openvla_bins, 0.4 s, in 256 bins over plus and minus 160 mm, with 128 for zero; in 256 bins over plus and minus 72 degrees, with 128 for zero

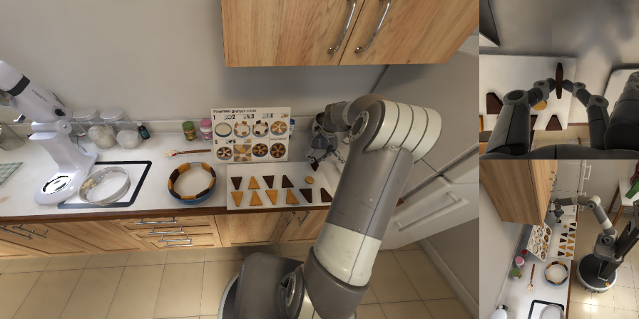R 406 2 852, 5 67 74, 100 -7 0, 10, tips 0 -18 176, 30 124 158, 0 15 178, -30 123 158. Base. Head 11 47. Camera 695, 0 -68 -73

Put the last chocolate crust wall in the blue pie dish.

128 118 118 128 128 128 0 128 130 127 128 120 134 128 125 127 128 120 134 128 128 128 128 128
